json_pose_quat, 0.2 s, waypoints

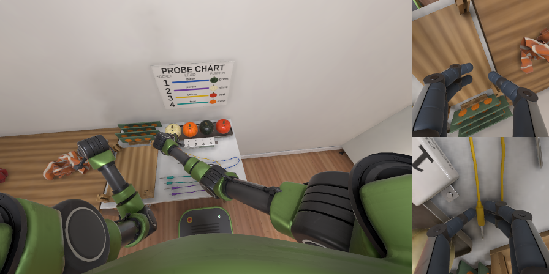R 552 157 877, 3 3 -100, -90 44 -2, 13, tips 0 -16 145, 12 14 146, -12 14 147. L 419 493 1044, 0 20 -98, 45 88 18, 26, tips 0 22 145, 12 -21 147, -12 -21 147. Base. Camera 102 -4 1702, 54 -5 -84, -10 -100 0
{"right": {"position": [0.552, 0.157, 0.877], "rotation": [0.020, -0.527, 0.850, 0.002], "gripper": 0.013, "thumb": [0.000, -0.016, 0.145], "index": [0.012, 0.014, 0.146], "middle": [-0.012, 0.014, 0.147]}, "left": {"position": [0.419, 0.493, 1.044], "rotation": [0.024, -0.229, -0.968, -0.099], "gripper": 0.026, "thumb": [0.000, 0.022, 0.145], "index": [0.012, -0.021, 0.147], "middle": [-0.012, -0.021, 0.147]}, "base": [0.000, 0.000, 0.000]}

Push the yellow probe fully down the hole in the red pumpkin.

{"right": {"position": [0.552, 0.156, 0.873], "gripper": 0.005, "thumb": [0.000, -0.013, 0.145], "index": [0.012, 0.010, 0.146], "middle": [-0.012, 0.009, 0.147]}, "left": {"thumb": [0.000, 0.022, 0.146]}}
